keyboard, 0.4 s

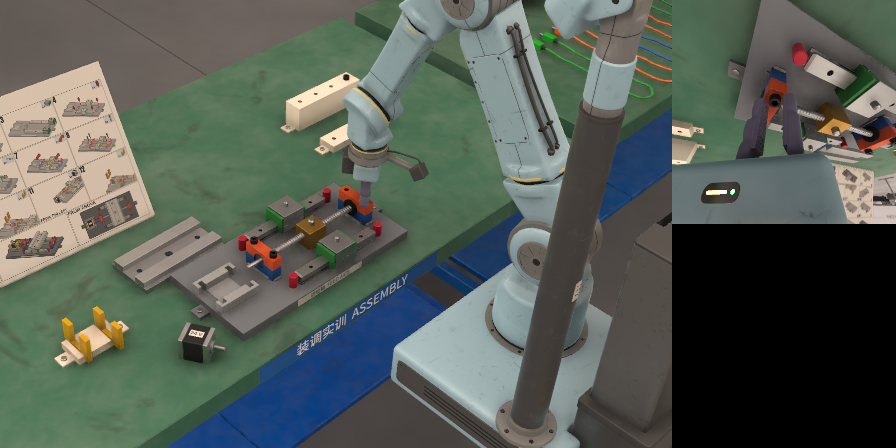R 101 1140 1471, -1 100 -1, -12 -1 -99, 18. Base. Camera 1217, 3 63 77, 100 -4 0

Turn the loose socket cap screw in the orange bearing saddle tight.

> d8 w3 i1 q51
